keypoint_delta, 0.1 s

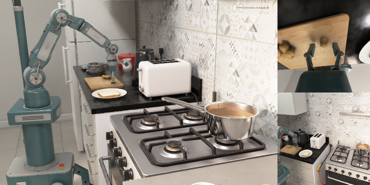R -178 473 1947, -1 100 1, 15 1 -99, 46. Base. Camera 514, -1 28 96, 100 3 0

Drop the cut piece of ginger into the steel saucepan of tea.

R499510499501499501501499501 B500500500
